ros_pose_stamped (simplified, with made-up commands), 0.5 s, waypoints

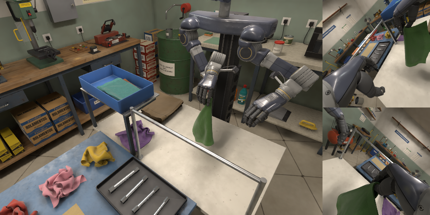R 455 206 308, 33 11 -94, 90 28 34, 0, tips 16 39 125, 22 51 126, 3 47 125, -13 47 121, -28 49 109. L 440 431 312, 15 -9 -98, -84 51 -18, 62, tips 15 -8 124, 21 -85 125, 4 -85 125, -12 -86 121, -28 -88 109. Base. Camera 1137 611 845, -55 -59 -58, -71 70 -5
right_pose: {position: {x: 0.4547, y: 0.2061, z: 0.3079}, orientation: {x: 0.585, y: 0.792, z: 0.142, w: 0.101}}
right_gripper: {position: 0.0000}
right_thumb: {thumb_x: 0.0161, thumb_y: 0.0387, thumb_z: 0.1251}
right_index: {index_x: 0.0215, index_y: 0.0510, index_z: 0.1259}
right_middle: {middle_x: 0.0032, middle_y: 0.0474, middle_z: 0.1254}
right_ring: {ring_x: -0.0129, ring_y: 0.0471, ring_z: 0.1214}
right_little: {little_x: -0.0278, little_y: 0.0492, little_z: 0.1092}
left_pose: {position: {x: 0.4401, y: 0.4309, z: 0.3124}, orientation: {x: -0.491, y: 0.866, z: -0.076, w: 0.046}}
left_gripper: {position: 0.0621}
left_thumb: {thumb_x: 0.0153, thumb_y: -0.0081, thumb_z: 0.1239}
left_index: {index_x: 0.0208, index_y: -0.0851, index_z: 0.1252}
left_middle: {middle_x: 0.0037, middle_y: -0.0853, middle_z: 0.1248}
left_ring: {ring_x: -0.0123, ring_y: -0.0861, ring_z: 0.1214}
left_little: {little_x: -0.0276, little_y: -0.0877, little_z: 0.1093}
base: {forward: 0.0000, left: 0.0000, turn_left: 0.000}

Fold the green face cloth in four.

right_pose: {position: {x: 0.4536, y: 0.2113, z: 0.3076}, orientation: {x: 0.584, y: 0.793, z: 0.140, w: 0.103}}
right_thumb: {thumb_x: 0.0205, thumb_y: 0.0807, thumb_z: 0.1009}
right_index: {index_x: 0.0184, index_y: 0.0269, index_z: 0.1141}
right_middle: {middle_x: 0.0058, middle_y: 0.0353, middle_z: 0.1186}
right_ring: {ring_x: -0.0129, ring_y: 0.0470, ring_z: 0.1214}
right_little: {little_x: -0.0278, little_y: 0.0499, little_z: 0.1092}
left_pose: {position: {x: 0.4393, y: 0.4359, z: 0.3107}, orientation: {x: -0.492, y: 0.866, z: -0.079, w: 0.045}}
left_thumb: {thumb_x: 0.0154, thumb_y: -0.0082, thumb_z: 0.1239}
left_index: {index_x: 0.0208, index_y: -0.0853, index_z: 0.1252}
left_middle: {middle_x: 0.0037, middle_y: -0.0854, middle_z: 0.1248}
left_ring: {ring_x: -0.0123, ring_y: -0.0861, ring_z: 0.1213}
left_little: {little_x: -0.0273, little_y: -0.0882, little_z: 0.1096}
base: {forward: -0.0001, left: 0.0005, turn_left: 0.000}
